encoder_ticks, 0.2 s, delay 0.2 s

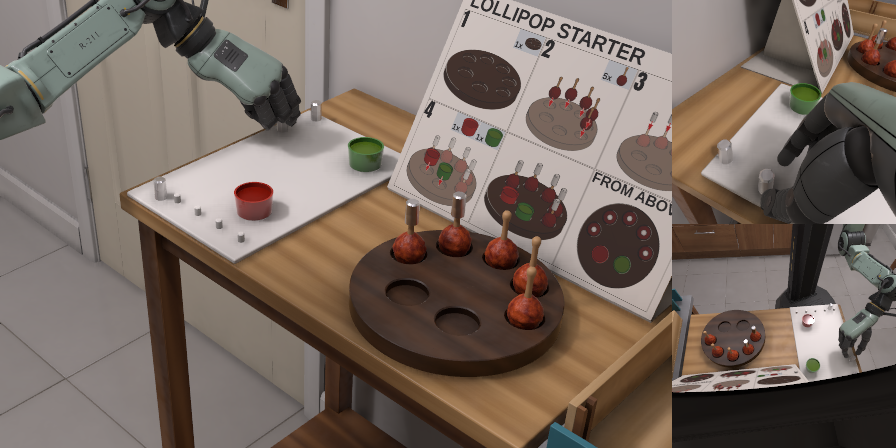R joints 17 21 87 -35 -80 92, 670 -296 886, 45 -10 -89, -20 -98 0, 16, tips 20 32 149, 20 81 150, 8 52 90, -13 48 80. Torso joints 660. Camera -548 -942 1602, 76 34 -56, 42 -91 2
2240,2287,3043,1648,1140,3091,16,20,32,149,20,81,150,8,52,90,-13,48,80,660

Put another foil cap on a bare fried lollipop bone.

2239,2301,3003,1644,1162,3108,4,20,40,149,21,72,150,8,52,89,-13,48,80,660
